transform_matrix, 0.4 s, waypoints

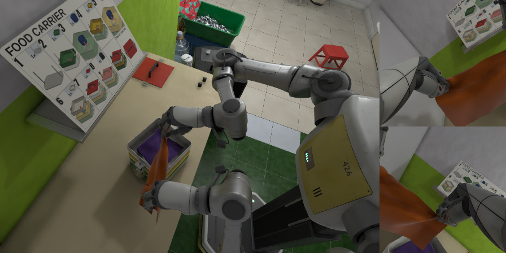R 585 -102 1187, 46 0 -89, 89 -1 46, 0, tips 17 39 135, 25 54 135, 7 54 136, -11 52 131. L 589 112 1189, 46 0 -89, -89 1 -46, 0, tips 17 -44 135, 25 -51 135, 7 -54 136, -11 -51 131. Base. Camera 559 278 1817, -7 -55 -83, -99 -8 14
right matrix: 0.006 0.888 0.460 0.585 1.000 -0.009 0.004 -0.102 0.008 0.460 -0.888 1.187; gripper: 0.000; thumb: 0.017 0.039 0.135; index: 0.025 0.054 0.135; middle: 0.007 0.054 0.136; ring: -0.011 0.052 0.131
left matrix: -0.013 -0.887 0.463 0.589 -1.000 0.013 -0.003 0.112 -0.004 -0.463 -0.887 1.189; gripper: 0.000; thumb: 0.017 -0.044 0.135; index: 0.025 -0.051 0.135; middle: 0.007 -0.054 0.136; ring: -0.011 -0.051 0.131
base: 0.000 0.000 0.000

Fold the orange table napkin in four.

right matrix: 0.004 0.884 0.467 0.583 1.000 -0.004 -0.002 -0.106 0.000 0.467 -0.884 1.187; thumb: 0.019 0.059 0.128; index: 0.022 0.042 0.132; middle: 0.006 0.048 0.133
left matrix: -0.008 -0.883 0.469 0.584 -1.000 0.006 -0.004 0.106 0.001 -0.469 -0.883 1.188; thumb: 0.019 -0.063 0.127; index: 0.023 -0.044 0.131; middle: 0.006 -0.046 0.132
